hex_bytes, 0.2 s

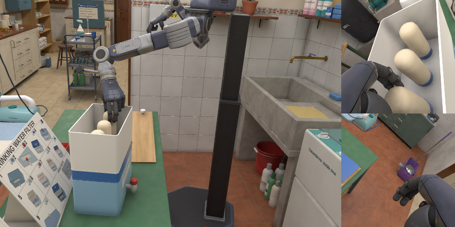R -79 265 2028, 0 100 0, -98 0 -18, 53, tips 15 13 124, 24 81 126, 7 81 125, -10 40 66, -21 39 59. L -207 455 1077, -1 100 0, -46 0 89, 42, tips 16 -18 124, 24 -76 125, 6 -76 125, -10 -41 62, -21 -40 56. Base. Camera 740, 2 37 93, 100 -6 0

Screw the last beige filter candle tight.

8008008008008008007338008008008008008008008008008008008008008008008068038027F57FECEAB748008008008008008008008008008017FF7EC7FA8027EA800800800
